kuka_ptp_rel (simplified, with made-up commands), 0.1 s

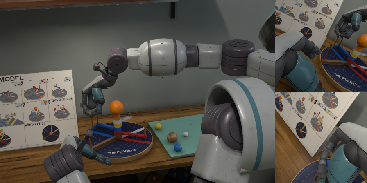R joints 126 -19 -93 60 89 -59 55, 650 518 123, -39 16 -91, 80 54 -25, 3, tips 25 40 133, 27 73 136, 9 54 84. L joints 5 24 65 132 82 -74 33, 418 533 103, 48 -63 -61, -82 -57 -5, 119, tips 21 14 152, 30 -130 154, 6 -130 155. Torso joints 335. Base. Camera -573 572 757, 90 -18 -40, -20 -98 -2

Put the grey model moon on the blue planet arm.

R: PTP_REL {A1 -0.03, A2 0.07, A3 -0.02, A4 0.12, A5 -0.06, A6 0.04, A7 0.06}
R: GRIP(0.0)
